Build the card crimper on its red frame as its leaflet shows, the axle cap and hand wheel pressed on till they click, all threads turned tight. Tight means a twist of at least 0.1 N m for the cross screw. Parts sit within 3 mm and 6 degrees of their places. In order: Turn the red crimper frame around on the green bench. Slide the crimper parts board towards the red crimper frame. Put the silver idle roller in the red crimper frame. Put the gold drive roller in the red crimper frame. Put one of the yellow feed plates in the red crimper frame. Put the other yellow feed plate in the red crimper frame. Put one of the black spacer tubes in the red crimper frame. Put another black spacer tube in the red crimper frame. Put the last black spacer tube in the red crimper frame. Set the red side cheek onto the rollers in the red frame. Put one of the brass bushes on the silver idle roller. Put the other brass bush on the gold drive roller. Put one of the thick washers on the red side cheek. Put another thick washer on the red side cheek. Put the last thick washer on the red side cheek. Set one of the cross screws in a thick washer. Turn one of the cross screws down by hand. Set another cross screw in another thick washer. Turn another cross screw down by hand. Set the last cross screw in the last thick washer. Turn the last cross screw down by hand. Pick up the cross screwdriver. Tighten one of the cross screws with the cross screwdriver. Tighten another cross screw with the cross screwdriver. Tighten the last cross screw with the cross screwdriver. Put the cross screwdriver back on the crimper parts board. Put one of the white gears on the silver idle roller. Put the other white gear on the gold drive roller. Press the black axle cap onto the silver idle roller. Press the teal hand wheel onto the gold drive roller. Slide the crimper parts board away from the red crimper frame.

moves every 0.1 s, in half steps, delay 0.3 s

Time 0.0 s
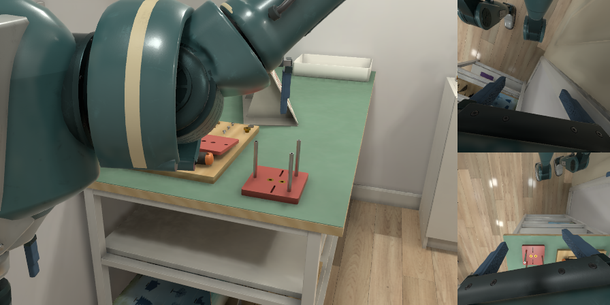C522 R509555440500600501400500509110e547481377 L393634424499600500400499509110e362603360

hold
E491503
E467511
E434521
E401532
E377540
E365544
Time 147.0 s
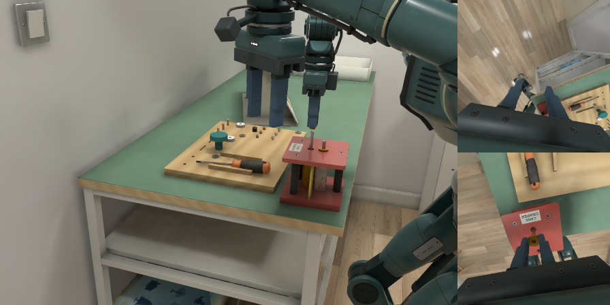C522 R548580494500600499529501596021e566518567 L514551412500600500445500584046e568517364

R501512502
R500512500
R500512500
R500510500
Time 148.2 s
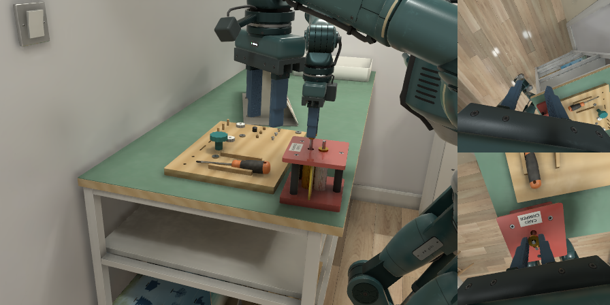C522 R548586494500600499529501596021e564521566 L514551412500600500445500584046e568517364

R499510498
R500512500
R500512500
R500510500
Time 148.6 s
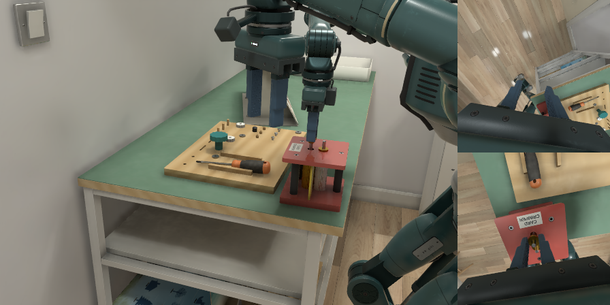C522 R548589494500600500529500596021e564522566 L514551412500600500445500584046e568517364

R502510499
R502512499
R500512500
R500510500
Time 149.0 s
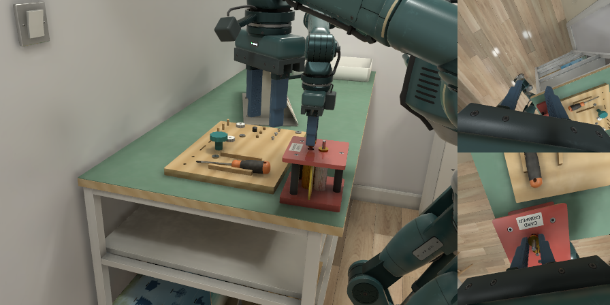C522 R548591494500600500529501596021e563523566 L514551412500600500445500584046e568517364

R500510500
R500510500
R500506500
hold
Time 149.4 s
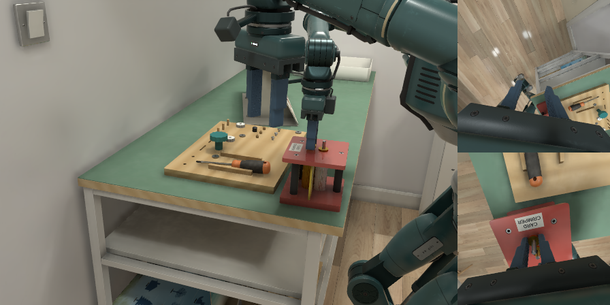C522 R548594494500600500530500596021e563525566 L514551412500600500445500584046e568517364

hold
R500502500500500500511
hold
hold
hold
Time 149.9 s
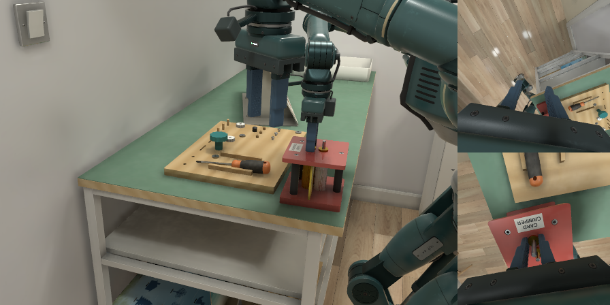C522 R548595494500600500529501596021e563525566 L514551412500600500445500584046e568517364

R500490500
R500466500
R500448500
R500442500
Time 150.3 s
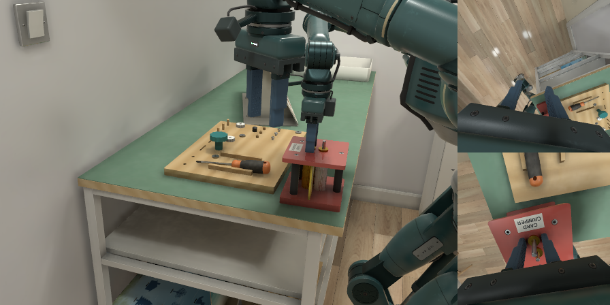C522 R548595494500600500529500596032e563525566 L514551412500600500445500584046e568517364

R499450518500500500497
R502464547
R507486576
R508510593e548506579
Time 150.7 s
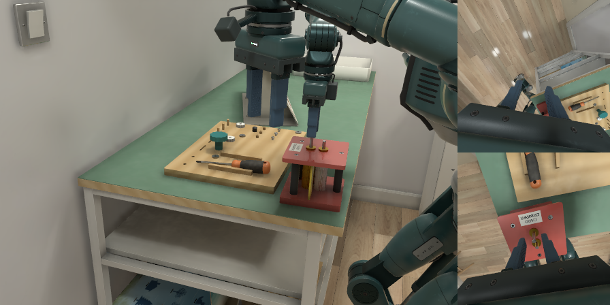C522 R548584494499600499529501596031e564521566 L514551412500600500445500584046e568517364

R507528600
R508532602
R508534602
R507532600502498499500
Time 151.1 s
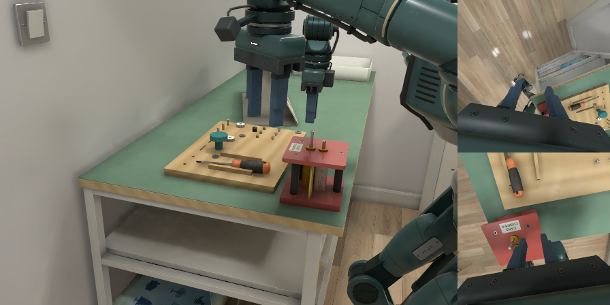C522 R549583511499600499529501596029e572520580 L514551412500600500445500584046e568517364

R509532600
R509532600
R508532602e581524551
R508534602e578522541
